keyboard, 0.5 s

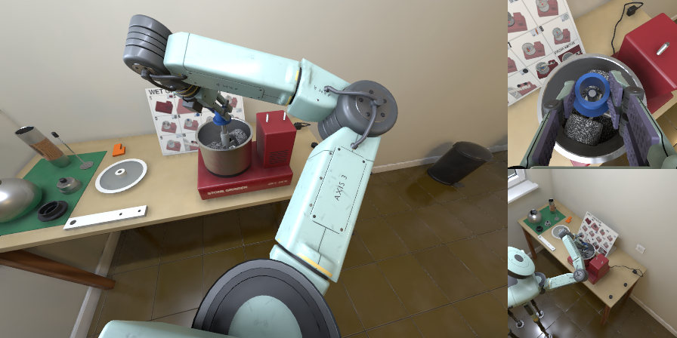R -104 255 482, 26 74 61, 92 0 -39, 38. Base. Head 8 47. Camera 1345, 0 73 68, 100 0 0

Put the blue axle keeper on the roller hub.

> f41 x11
